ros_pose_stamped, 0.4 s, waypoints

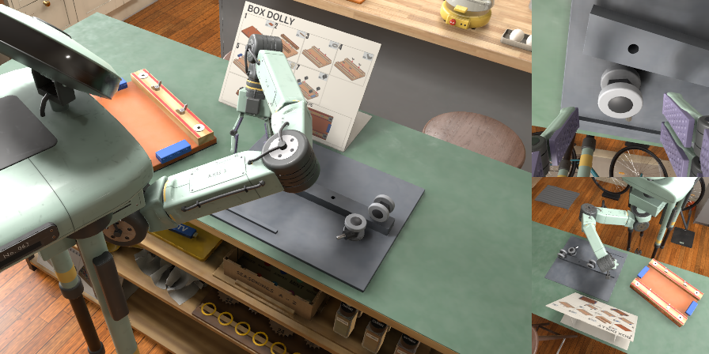R 588 28 980, -38 -24 -89, 55 -84 -1, 70. Base. Camera -90 -764 1894, 49 53 -69, 75 -66 2
pose: {position: {x: 0.5876, y: 0.0280, z: 0.9805}, orientation: {x: 0.933, y: 0.278, z: -0.221, w: 0.063}}
gripper: {position: 0.0695}
base: {forward: 0.0000, left: 0.0000, turn_left: 0.000}

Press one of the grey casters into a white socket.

pose: {position: {x: 0.5857, y: 0.0264, z: 0.9754}, orientation: {x: 0.932, y: 0.278, z: -0.222, w: 0.066}}
base: {forward: -0.0002, left: 0.0000, turn_left: 0.000}
